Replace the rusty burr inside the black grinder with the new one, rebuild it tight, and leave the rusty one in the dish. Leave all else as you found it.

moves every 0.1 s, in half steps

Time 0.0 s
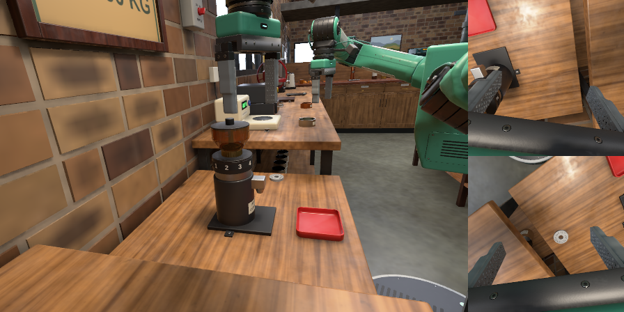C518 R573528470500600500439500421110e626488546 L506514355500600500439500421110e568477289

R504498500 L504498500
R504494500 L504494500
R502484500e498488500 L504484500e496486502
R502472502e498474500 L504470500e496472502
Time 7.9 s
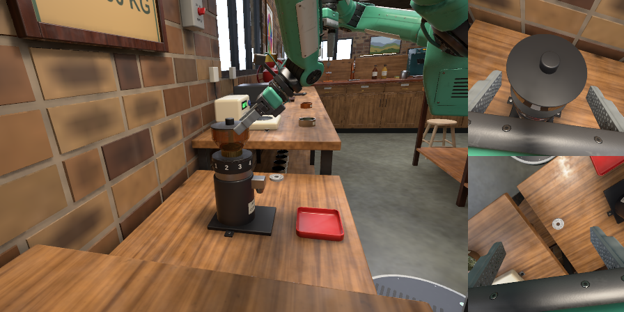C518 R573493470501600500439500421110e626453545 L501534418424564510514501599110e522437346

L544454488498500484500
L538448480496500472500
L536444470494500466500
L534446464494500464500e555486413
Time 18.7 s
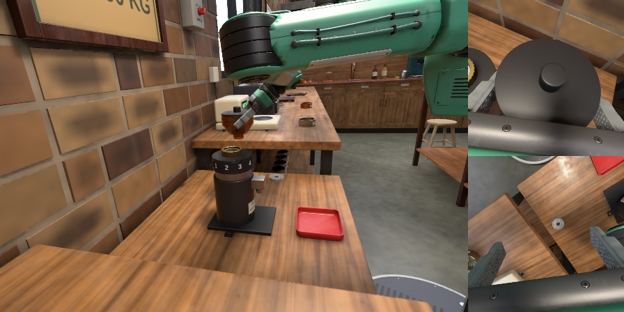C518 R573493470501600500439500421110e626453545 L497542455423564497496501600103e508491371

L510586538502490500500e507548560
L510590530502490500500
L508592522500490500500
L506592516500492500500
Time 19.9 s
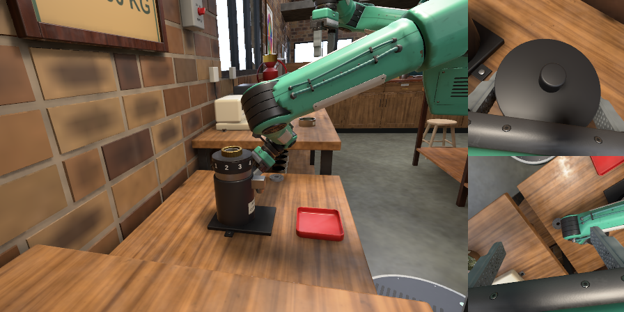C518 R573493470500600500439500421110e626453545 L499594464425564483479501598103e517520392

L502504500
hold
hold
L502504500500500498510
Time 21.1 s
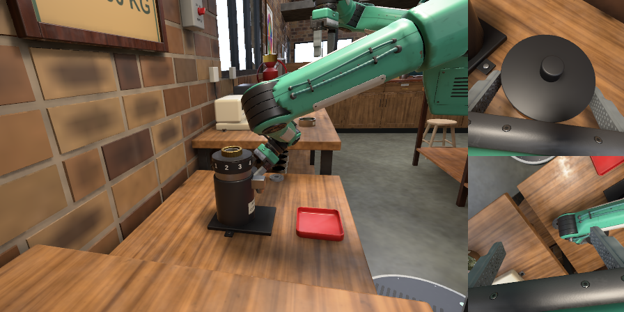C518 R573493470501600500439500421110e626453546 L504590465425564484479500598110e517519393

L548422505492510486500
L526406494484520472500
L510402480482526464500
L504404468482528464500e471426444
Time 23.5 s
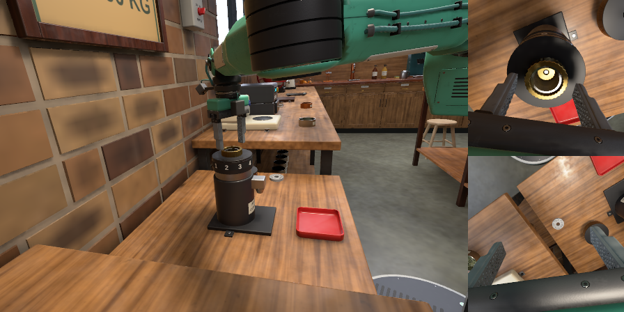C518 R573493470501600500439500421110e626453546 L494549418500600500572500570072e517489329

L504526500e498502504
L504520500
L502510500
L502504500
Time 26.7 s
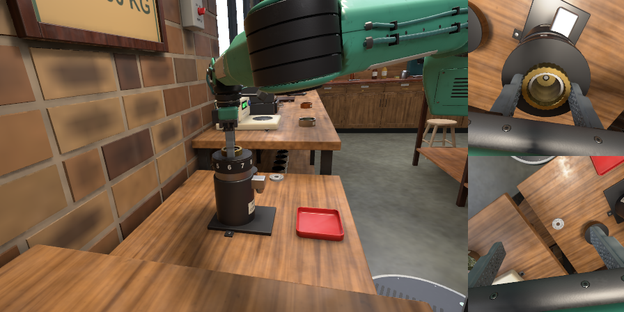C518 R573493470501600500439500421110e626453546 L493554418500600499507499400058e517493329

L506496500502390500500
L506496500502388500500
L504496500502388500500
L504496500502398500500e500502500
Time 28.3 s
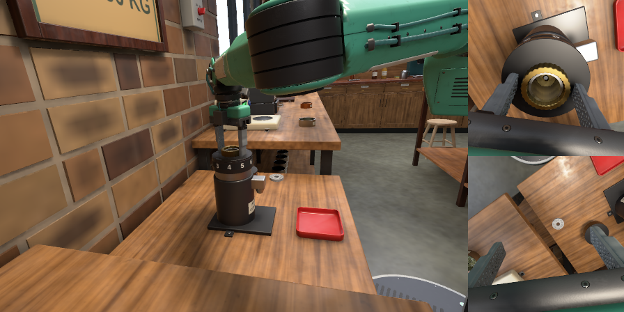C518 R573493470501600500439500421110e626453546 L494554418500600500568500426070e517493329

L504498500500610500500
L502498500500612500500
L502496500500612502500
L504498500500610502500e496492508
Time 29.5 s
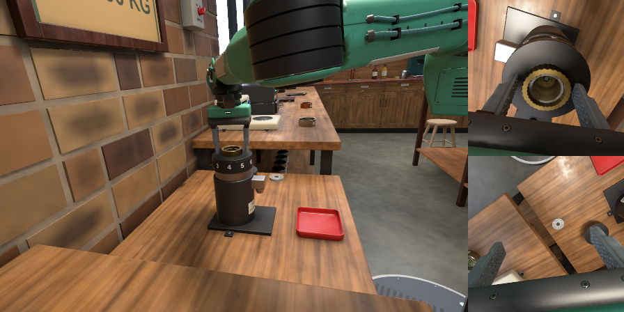C518 R573493470500600500439500421110e626453546 L494553418500600500403500525070e517491329

L502498500500612502500
L504498500500612502500e496492508
L504498500498612500500
L502496500500612500500
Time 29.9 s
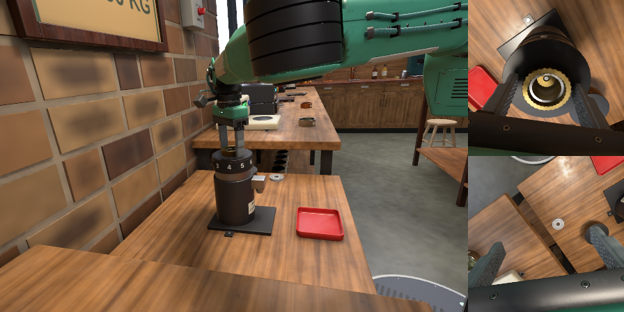C518 R573493470501600500439500421110e626453546 L494554418500600500456500590070e517490329

L502496500500612500500
L502498500500612502500
L504498500500586502500
L504498500500538500500
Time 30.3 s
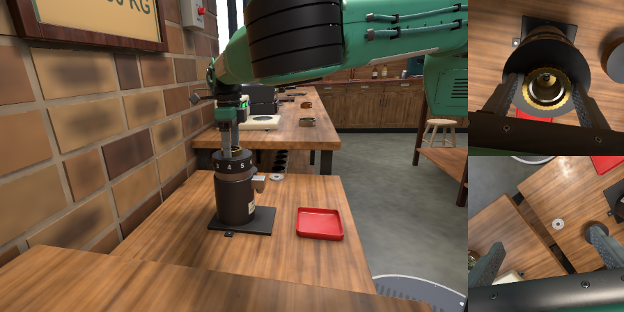C518 R573493470501600500439500421110e626453546 L494553418500600500531500595070e517491329

L504498500500510500500
hold
hold
L502498500500500500460
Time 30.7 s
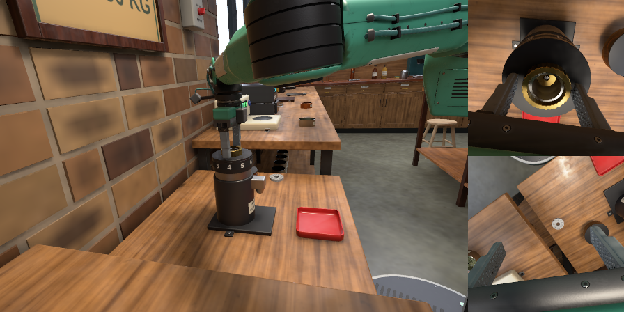C518 R573493470501600500439500421110e626453546 L494553418500600500536500593070e517491329

L502498500500500500460
L502496502500500500460
L502496500500498500490
L502496500500474500490e498496504
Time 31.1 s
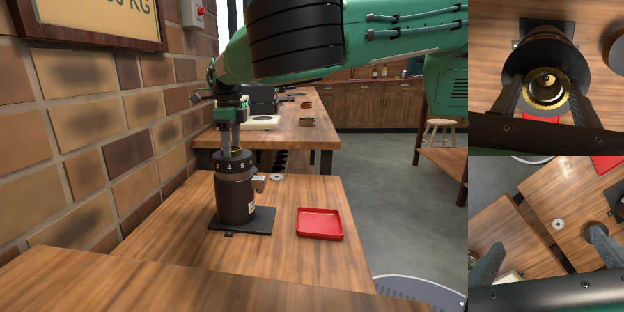C518 R573493470501600500439500421110e626453546 L494554418500600500536500593058e517491329

L502496500500428500490
L502496500500398500500
L502496500500390500500e498500504
L502496500500388500500
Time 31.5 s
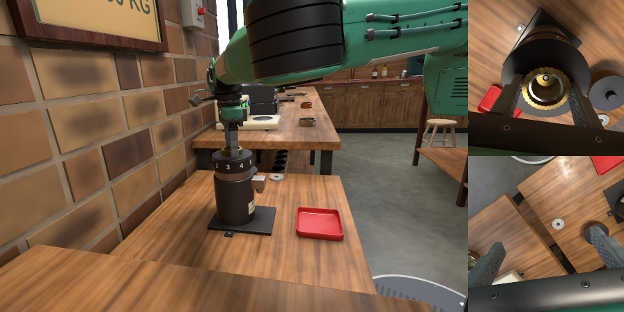C518 R573493470501600500439500421110e626453546 L494554418500600500469500595058e517491329

L502496498500390500500
L502496498500388500500
L502496498500388500500e498500504
L502496498500386500500
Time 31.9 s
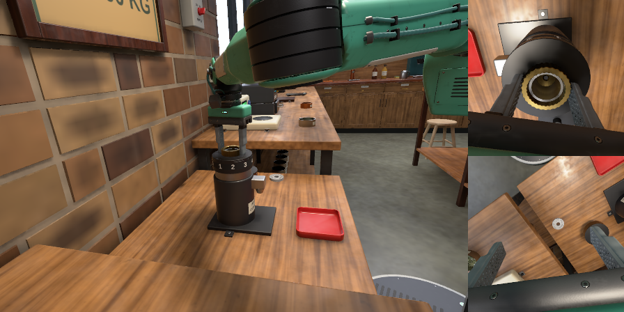C518 R573493470501600500439500421110e626453546 L494553418500600500408500539058e517491329

L502496498502388500500
L504496498502390500500
L504496498500390500500e498496502
L504496498500390500500
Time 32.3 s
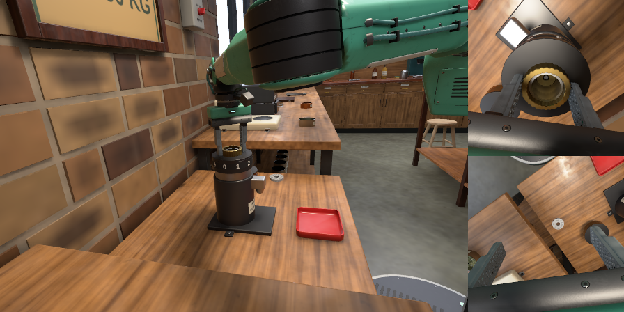C518 R573493470501600500439500421110e626453546 L494553418500600500410500456058e517491329

L504496498500390500500
L504496498500390500500
L504496498502388500500
L504496498502388500500e500500500
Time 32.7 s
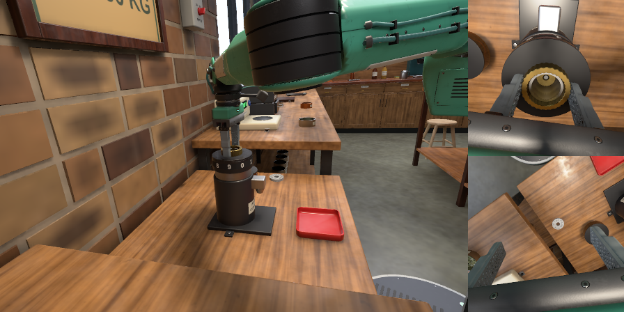C518 R573493470501600500439500421110e626453545 L493553418500600499474499403058e517493329

L504496498502388500500
L504496500502388500500
L504496500502388500500
L504496500502390500500e500502500
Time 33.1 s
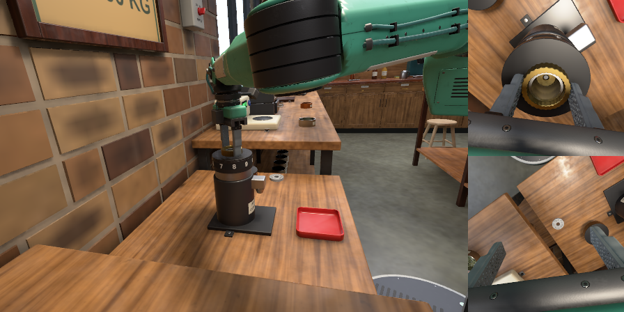C518 R573493470501600500439500421110e626453546 L494553418500600499556499417058e517493329

L504496500502388500500
L504496500502414500500
L504496500502460502500
hold
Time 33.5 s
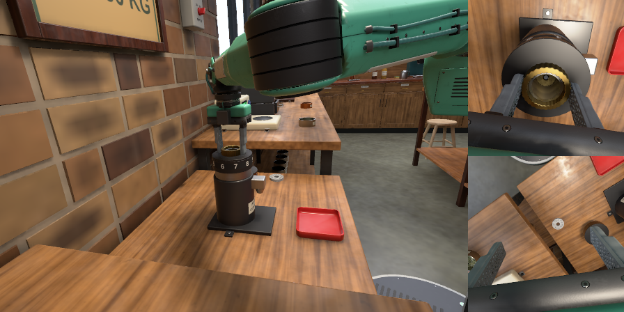C518 R573493470501600500439500421110e626453546 L494553418500600499593499464058e517494329

hold
L504496500502500502512
hold
hold
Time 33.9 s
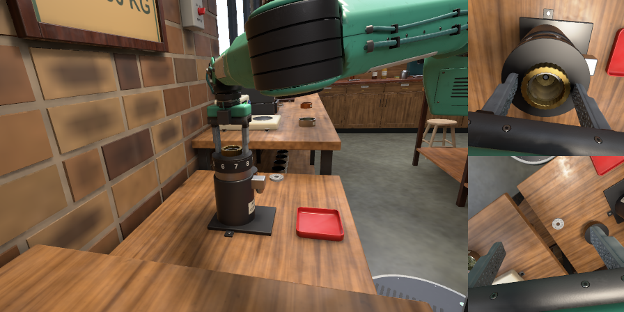C518 R573493470501600500439500421110e626453546 L494553418500600500594500465070e517494329

hold
L502498502500508500500
L502498502500548500500e496496508
L502498500500590500500
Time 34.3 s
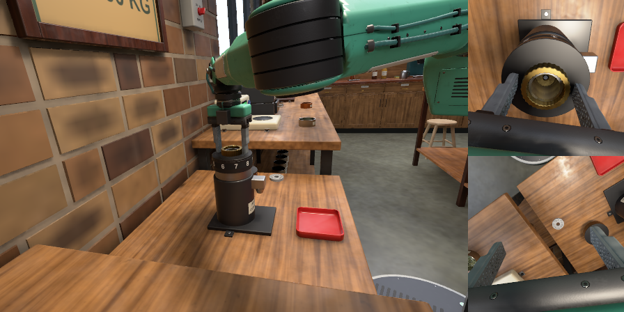C518 R573493470501600500439500421110e626453546 L494553418500600500587500451070e517493329

L504498500500608500500
L504498500500610500500
L504498500500614502500e498496504
L502498500500612502500
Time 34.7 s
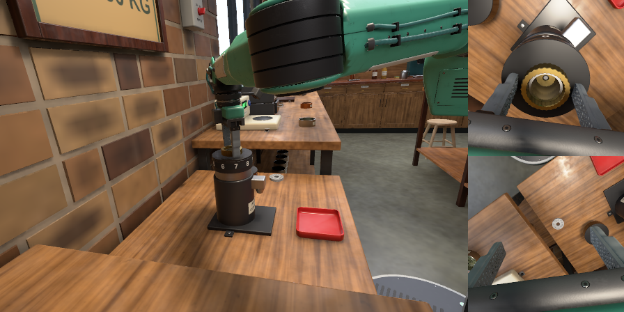C518 R573493470500600500439500421110e626453546 L494553418500600500520500402070e517493329

L502496500498610500500
L504498500498612500500e496496508
L504498500500610500500
L502496500500612500500
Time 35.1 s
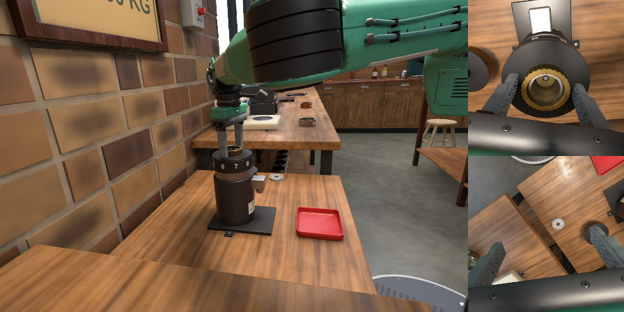C518 R573493470501600500439500421110e626453546 L494553418500600500440500420070e517492329

L502498500500612500500
L502498500500612502500e498496504
L504498500500610502500
L504496502500610500500
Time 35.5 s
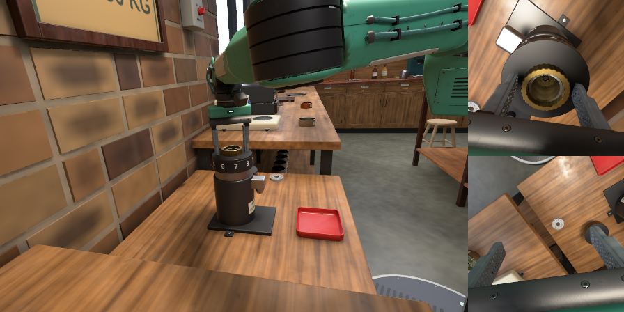C518 R573493470501600500439500421110e626453546 L494553418500600500400500493070e517491329

L502498500500612500500
L502498500500612502500e498492502
L502498500500612502500
L504496500498612500500
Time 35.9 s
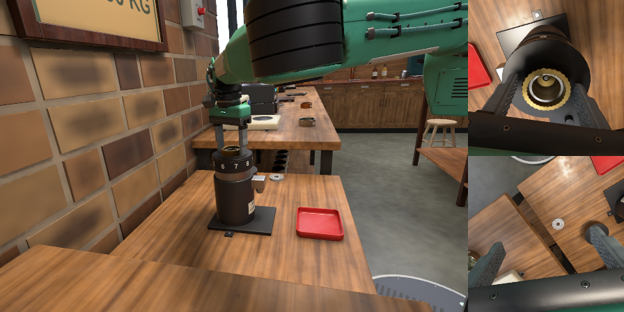C518 R573493470501600500439500421110e626453546 L494553418500600500430500571070e517490329

L504498500498612500500
L502498500500612502500
L502498500500612502500e498496504
L504496500500604500500
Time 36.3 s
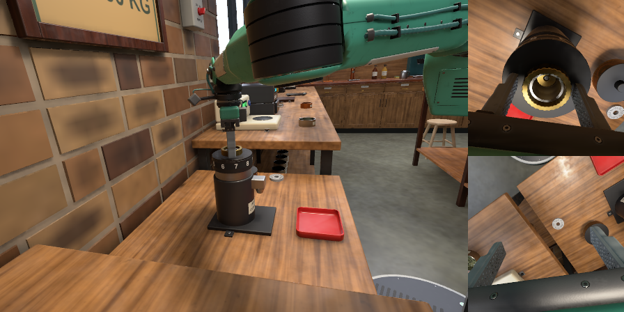C518 R573493470501600500439500421110e626453546 L494553418500600500508500600070e517490329

L504496500500564500500
L502498500500522500500
hold
hold
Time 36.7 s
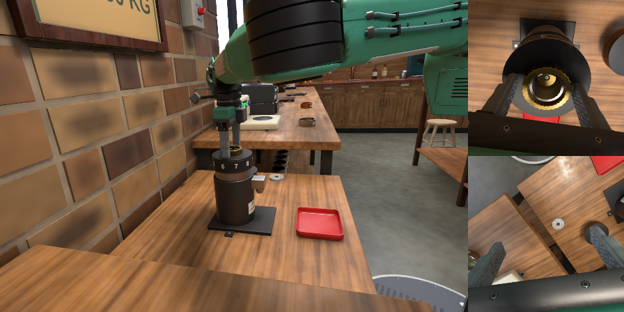C518 R573493470501600500439500421110e626453546 L494553418500600500536500593070e517490329

L504498500500498500460
L504498500500500500460
L502496500500500500460
L502496500500500500490
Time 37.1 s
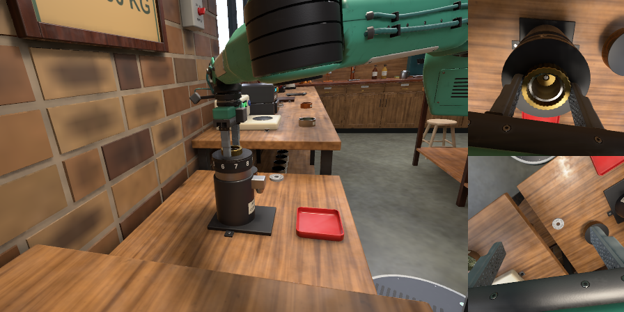C518 R573493470501600500439500421110e626453546 L494553418500600500536500593058e517490329

L502496500500492502490
L502496500500452500490
L502496500500410500500
L502496500500392500500e498498504
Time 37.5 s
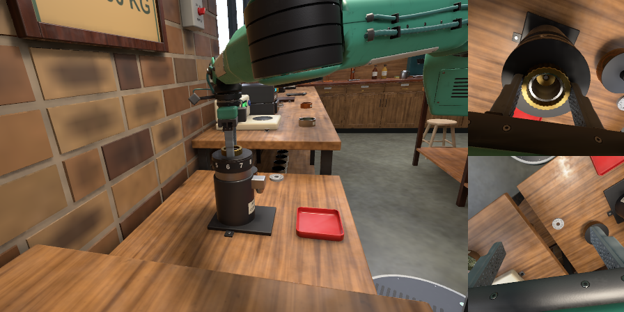C518 R573493470501600500439500421110e626453546 L494553418500600500501500600058e517491329

L502496500500388500500
L502496498500388500500
L502496498500390500500
L502496498500388500500e498500504
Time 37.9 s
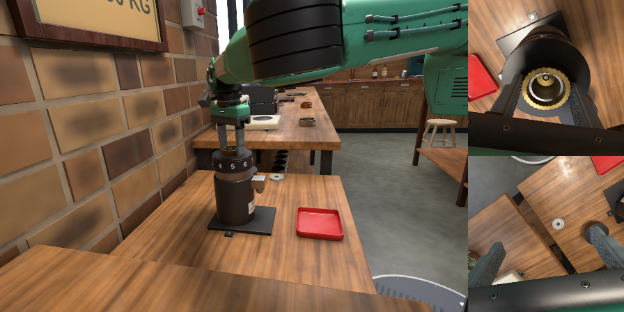C518 R573493470501600500439500421110e626453546 L494553418500600500425500567058e517491329

L502496498500388500500
L502496498500388500500
L504496498502388500500
L504496498502388500500e500500500
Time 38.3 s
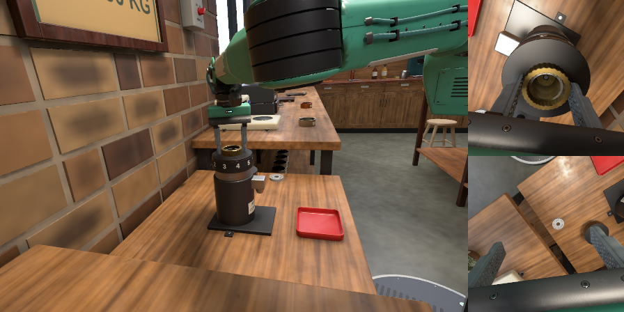C518 R573493470501600500439500421110e626453546 L494553418500600500401500486058e517492329

L504496498500390500500
L504496498500388500500
L504496498500388500500
L504496498500390500500e498502504
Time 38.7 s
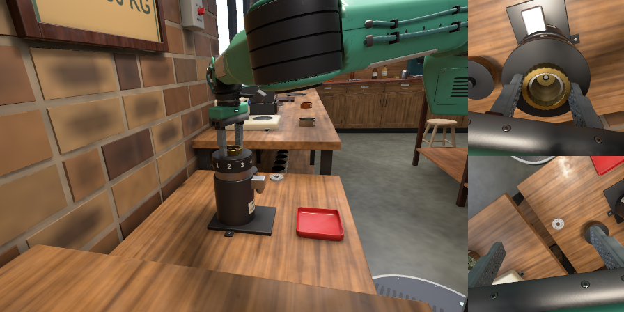C518 R573493470501600500439500421110e626453546 L494553418500600500445499416058e517493329

L504496498502388500500
L504496498502388500500
L504496498502388500500e500500500
L504496500502390500500
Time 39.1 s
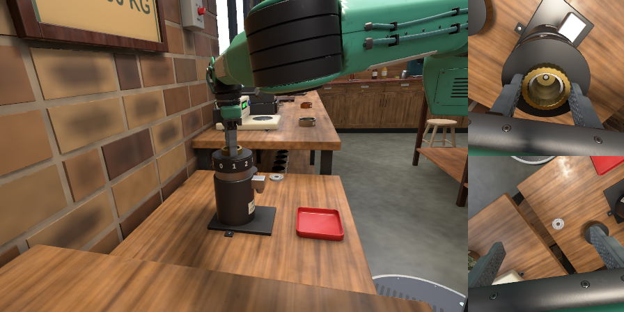C518 R573493470501600500439500421110e626453546 L494553418500600499527499404058e517493329

L504496500502388500500
L504496500502388500500e500504500
L504496500502398500500
L504496500502436502500
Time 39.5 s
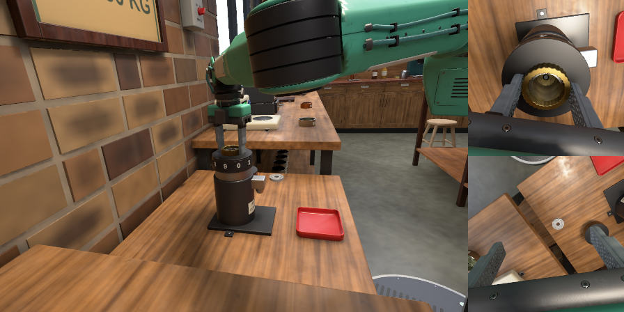C518 R573493470501600500439500421110e626453546 L494553418500600499589499455058e517493329

hold
hold
L504498500502500502500
L504498500502500502512
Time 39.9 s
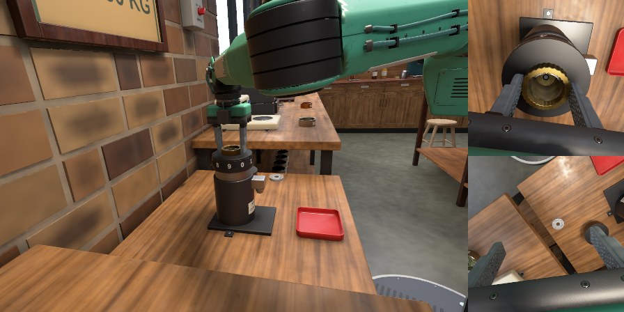C518 R573493470501600500439500421110e626453546 L494553418500600499594499465058e517494329

hold
hold
hold
L502496502500508500500
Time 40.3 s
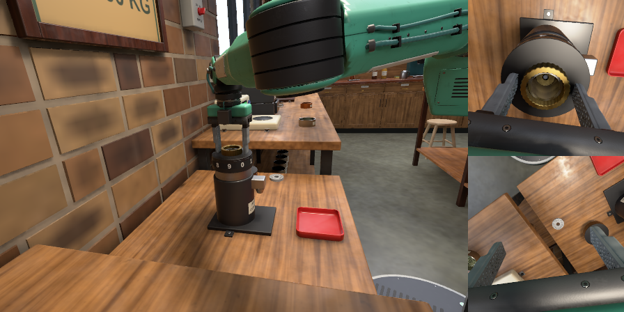C518 R573493470500600500439500421110e626453546 L494553418500600500594500465070e518494329

L502496500500548500500
L502498500500590500500e498494502
L504498500500608500500
L504496500500610502500
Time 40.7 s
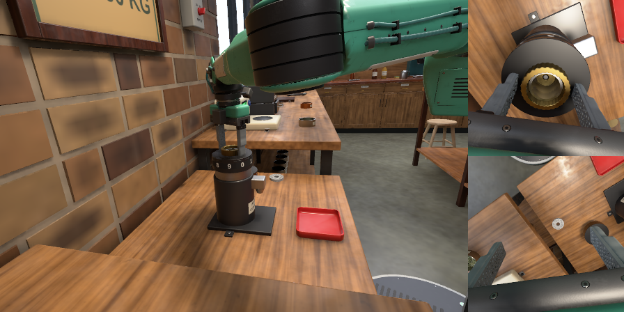C518 R573493470501600500439500421110e626453546 L494553418500600500560500420070e517493329

L504498500500612502500
L502498500498612500500e496496508
L502498500498610500500
L502496502500610500500
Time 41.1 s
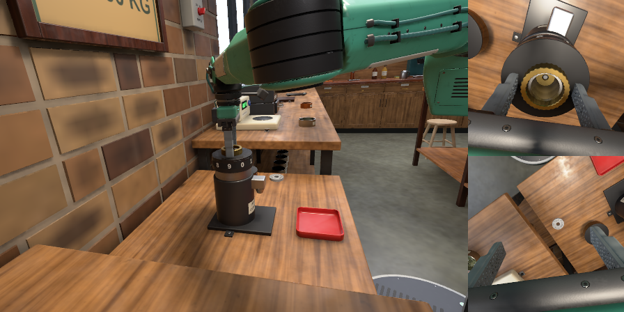C518 R573493470500600500439500421110e626453546 L494553418500600500478500402070e517492329

L504498500500612500500
L504498500500612502500e498496504
L502498500500612502500
L502496500500612500500
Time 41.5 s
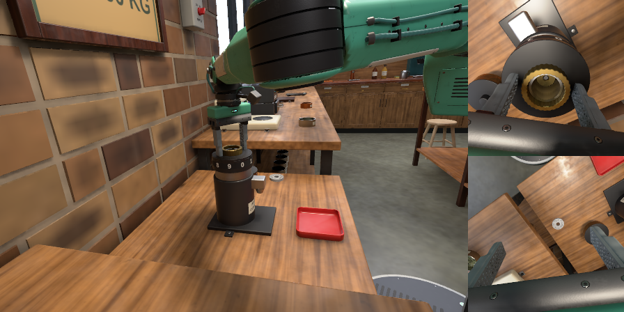C518 R573493470500600500439500421110e626453546 L494553418500600500412500453070e517492329

L504498500498610500500e496496508
L504498500498610502500
L502496502500612502500
L502496500500614500500
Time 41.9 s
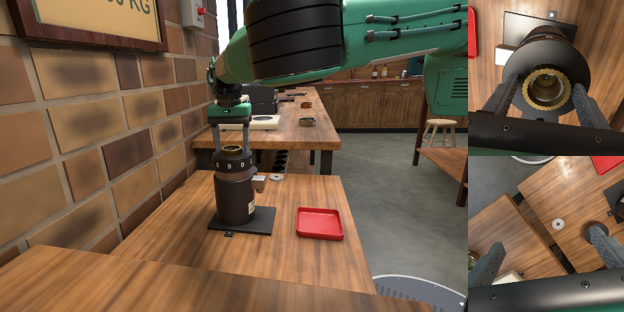C518 R573493470501600500439500421110e626453546 L494553418500600500406500535070e517491329

L502498500500612500500e498498504
L502498500500610500500
L502498500500610500500
L504498500500612502500e498496504
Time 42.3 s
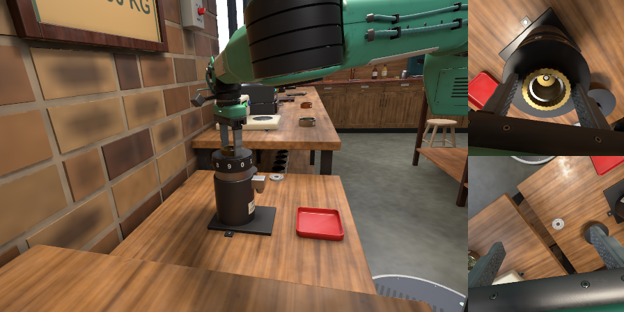C518 R573493470501600500439500421110e626453546 L494553418500600500465500594070e517491329

L504498500500612502500
L504496500500604500500
L504498500500564500500
L502498500500522502500
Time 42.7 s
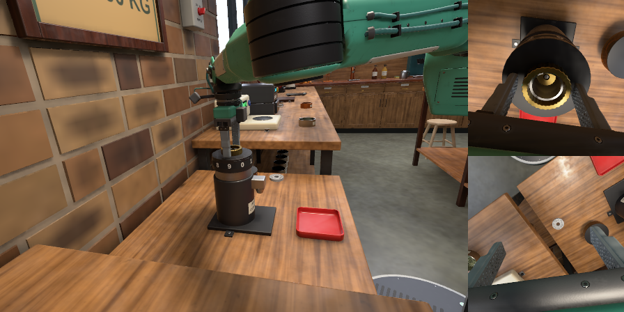C518 R573493470501600500439500421110e626453546 L494553418500600500534500594070e517490329

hold
hold
L504498500500500500460
L504498500500500500460
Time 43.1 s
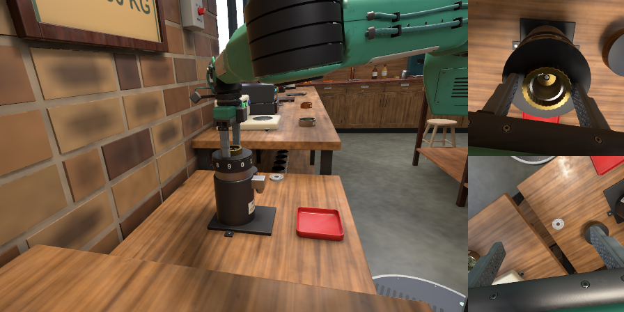C518 R573493470501600500439500421110e626453546 L494553418500600500536500593060e517490329

L502498500500500500460
L502498500498500500490
L502498500500492500490
L502496500500452500490
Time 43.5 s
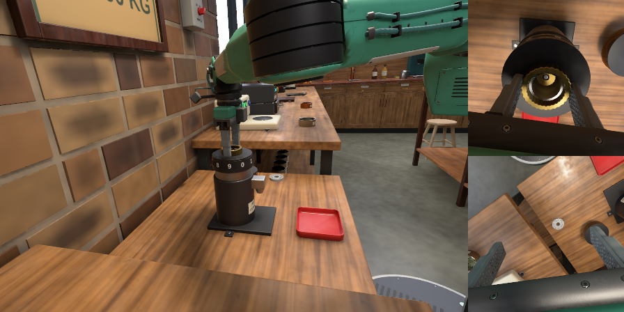C518 R573493470500600500439500421110e626453546 L494553418500600500534500594058e517490329

L502496500500410500500e498500504
L502496500500390500500
L502496500500388500500
L502496498500388500500e498500504
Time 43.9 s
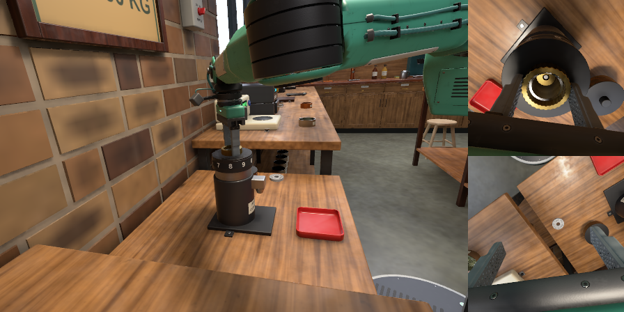C518 R573493470501600500439500421110e626453546 L494553418499600500459500591058e517491329

L502496498500390500500
L502496498502388500500
L502496498502388500500e498498504
L502496498502388500500
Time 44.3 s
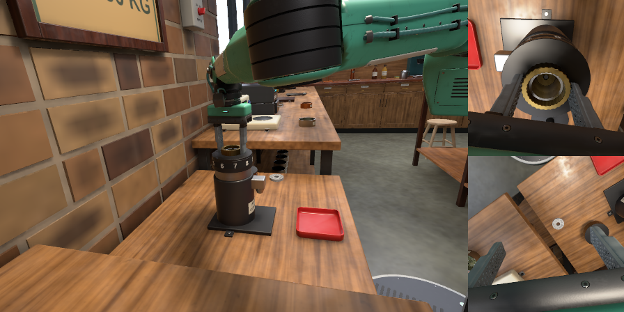C518 R573493470501600500439500421110e626453545 L494553418500600500404500529058e517491329

L502496498500388500500
L504496498500388500500
L504496498500388500500
L504496498500388500500e500502500
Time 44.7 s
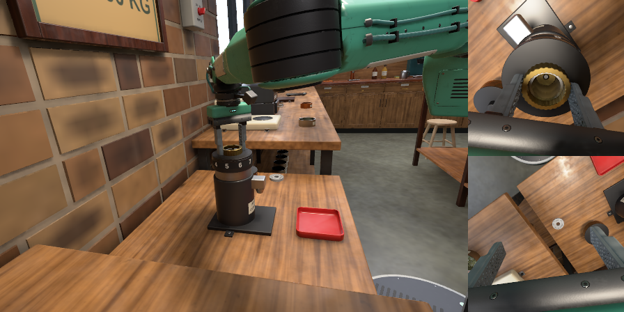C518 R573493470501600500439500421110e626453545 L494553418500600500416500446058e517492329

L504496498502390500500
L504496498502390500500
L504496498502388500500e498498504
L504496498502390500500
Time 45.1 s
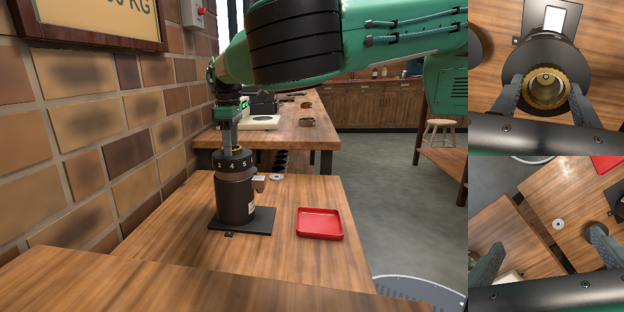C518 R573493470501600500439500421110e626453546 L493553418500600499485499401058e517492329

L504496498502388500500
L504494500502390500500
L504494500502390500500
L504492500502388500500e500500500
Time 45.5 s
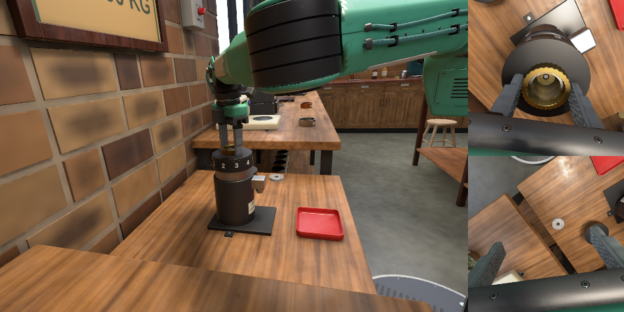C518 R573493470501600500439500421110e626453545 L494553418500600499565499424058e517493329

L504492500502396500500e500496498
L504494500502436500500
L504496502500478500500
hold
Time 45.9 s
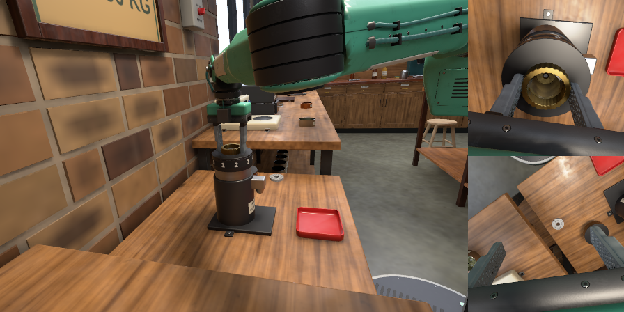C518 R573493470501600500439500421110e626453546 L494552418500600500594500465058e517493329

hold
L504488500
L504478500
L502464500
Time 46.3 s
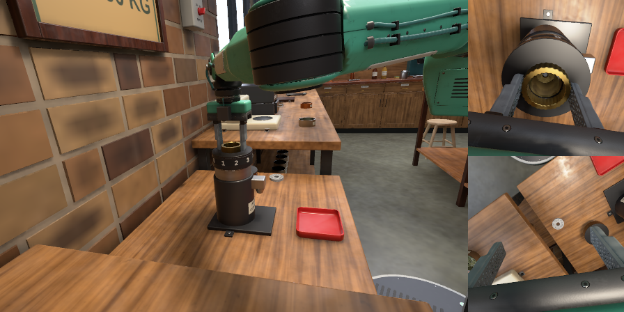C518 R573493470501600500439500421110e626453546 L494550418500600500593500464058e517492329

L502450500
L504440500
L506434496
L516434474500510500500
